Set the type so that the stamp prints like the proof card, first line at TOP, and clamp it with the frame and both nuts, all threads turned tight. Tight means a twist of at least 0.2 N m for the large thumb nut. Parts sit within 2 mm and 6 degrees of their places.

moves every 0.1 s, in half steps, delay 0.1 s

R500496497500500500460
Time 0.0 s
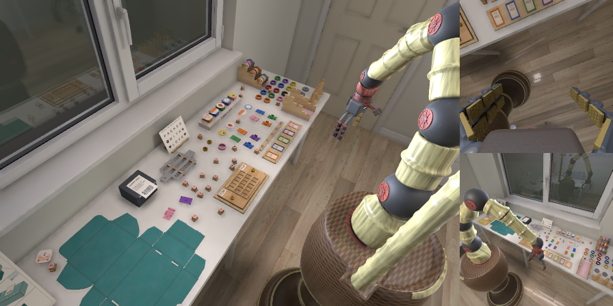C546 R646696488500600501578500562132e637552415

R484498502500492500460
R458500509500478500460
R425504520500460500500
R397506529500444500460
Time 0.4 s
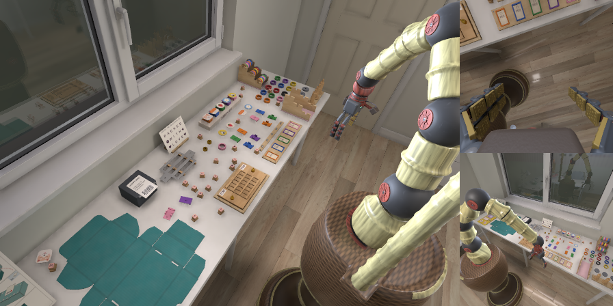C546 R641696489500600500571500570125e635552416

R380506535500436500460
R373506536501432501460
R372506538501430501460
R373506536500428503460
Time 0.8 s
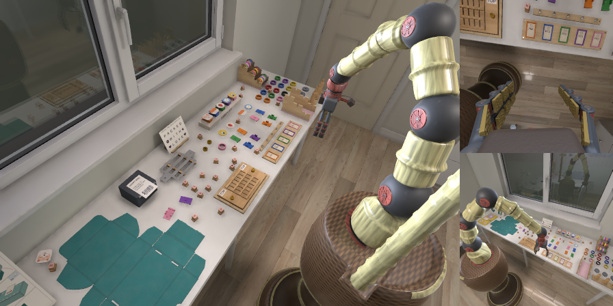C546 R616698497501600500533500594090e625555421

R371506536500428503460
R372506538500430503460
R369508538501430501461
R371508539501428501500
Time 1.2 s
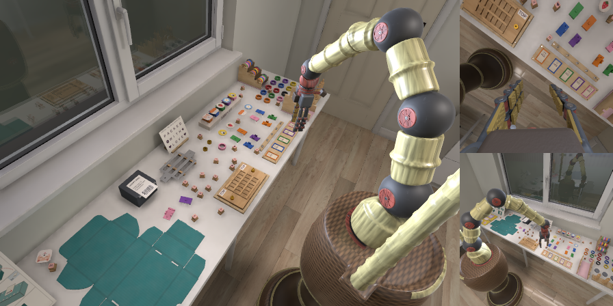C546 R586701506501600500476501597048e608563430

R372506538500428503500
R373506536500430503500
R392510532500442503500
R421516521500458503500
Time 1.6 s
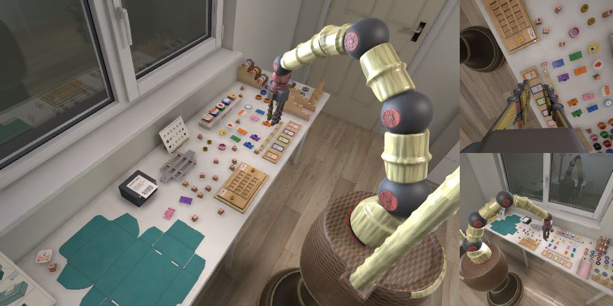C546 R561703514501600499434501575028e595573436

R458512512501474504500
R486504503
hold
hold
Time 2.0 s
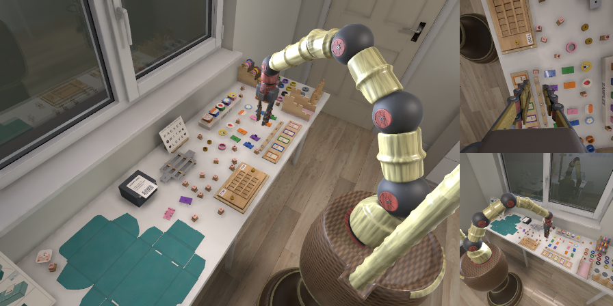C546 R555705516500600500426500567028e592576437

hold
hold
hold
R501494499
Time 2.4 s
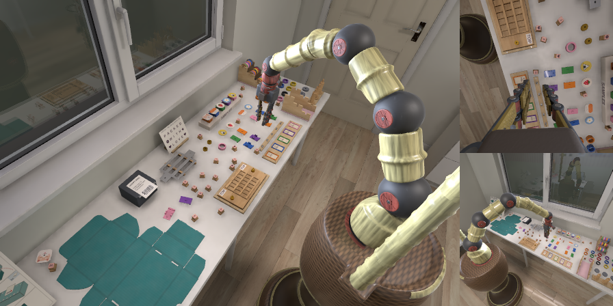C546 R555705516500600500426500567028e592576437

hold
R503494497
hold
hold
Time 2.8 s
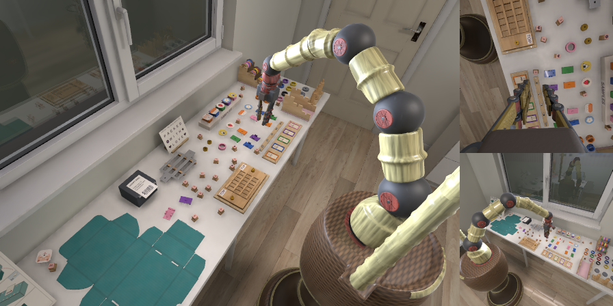C546 R555705516500600500426500567028e593576437

hold
R500504497e493518507
R500514497e493528507
R500530497e493542507
R501540499e493550510
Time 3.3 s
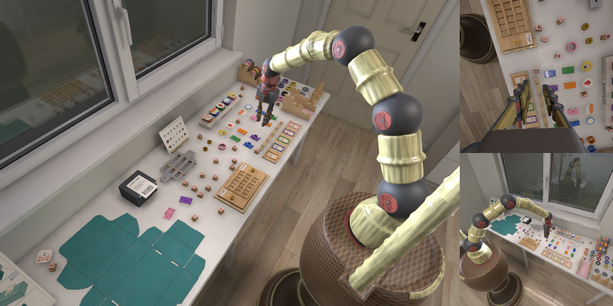C546 R555708516500600500426500567028e592579438

R501548499e492554511
R501538499e493550510
R503534497e493548507
R501532496e494546506
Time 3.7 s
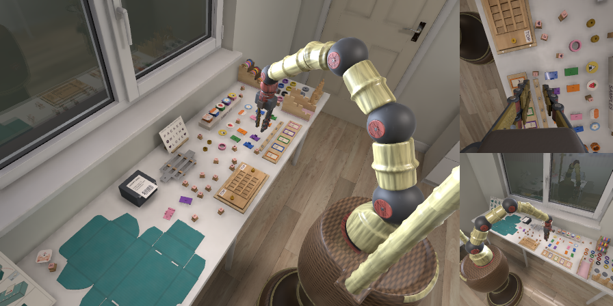C546 R555718516500600500426500567028e592587438

R501534496e493548507
R500532497e493548507
R501532499e493548507
R501534499e493548507
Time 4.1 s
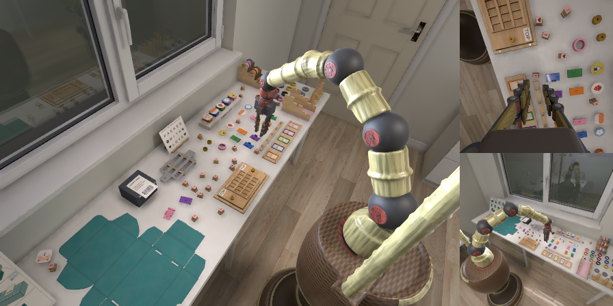C546 R555725516500600500426500567028e592595438

R501534499e493548507
R500534497e493548507
R501532499e494546506
R501532499e494546506
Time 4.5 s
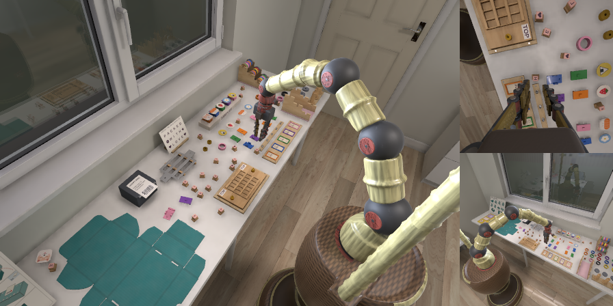C546 R555733516500600500426500567028e592603438

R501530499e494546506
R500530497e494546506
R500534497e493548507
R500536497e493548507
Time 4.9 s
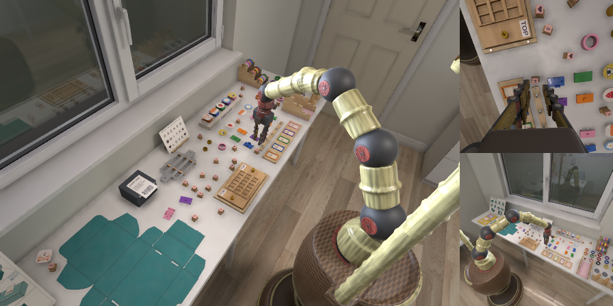C546 R555740516500600500426500567028e592610438

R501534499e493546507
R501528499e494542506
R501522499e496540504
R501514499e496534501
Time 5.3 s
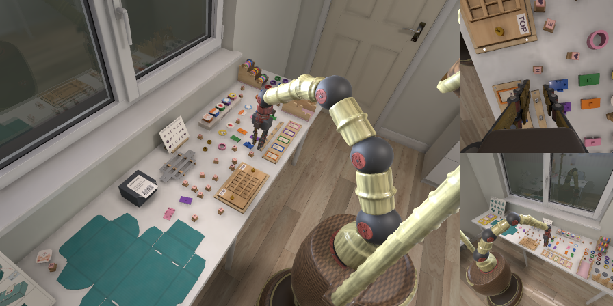C546 R555747516500600500426500567028e592617438

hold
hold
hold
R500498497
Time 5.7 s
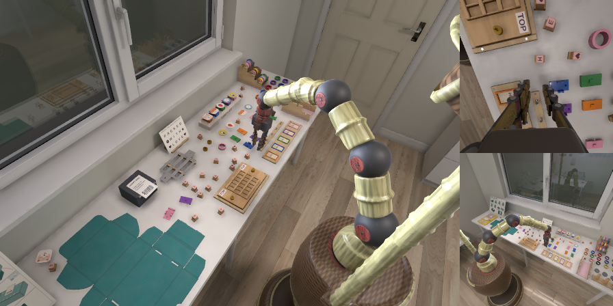C546 R555748516500600500426500567028e593619437

hold
R496496493
R486496486501502499500
R468496472501504499500
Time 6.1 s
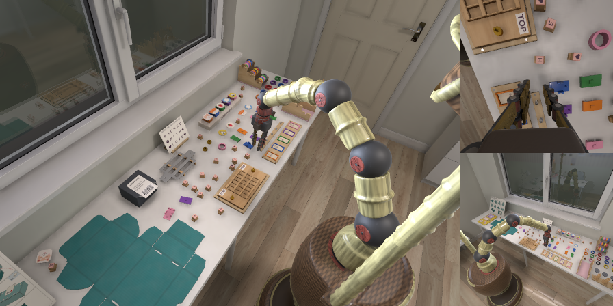C546 R555748515500600500426500567028e592619437

R447498454500506500500
R441498452500508500500
R453500460
R473500476500504500500
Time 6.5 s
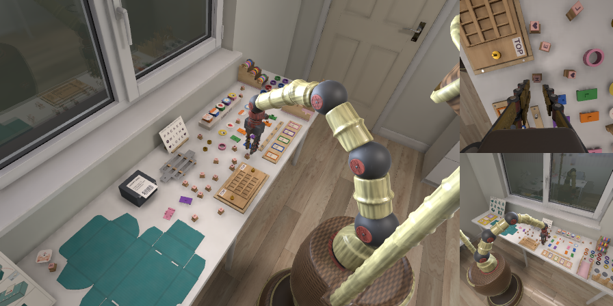C546 R544748507500600501429500571028e588617433

R491500489
hold
hold
hold
